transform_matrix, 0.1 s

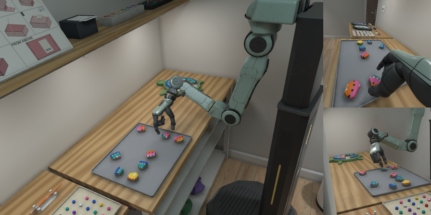R 445 247 58, -35 22 -91, 50 87 2, 41, tips 19 15 148, 19 98 150, 8 53 89, -13 49 80. Base. Camera -294 1056 893, 57 -62 -53, -77 -63 -9
matrix: -0.796 0.496 -0.348 0.445 0.447 0.868 0.216 0.247 0.409 0.017 -0.912 0.058; gripper: 0.041; thumb: 0.019 0.015 0.148; index: 0.019 0.098 0.150; middle: 0.008 0.053 0.089; ring: -0.013 0.049 0.080
base: 0.000 0.000 0.000

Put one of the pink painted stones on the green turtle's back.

matrix: -0.795 0.497 -0.347 0.445 0.447 0.868 0.217 0.247 0.409 0.017 -0.912 0.050; gripper: 0.038; thumb: 0.019 0.019 0.148; index: 0.019 0.095 0.150; ring: -0.014 0.048 0.079
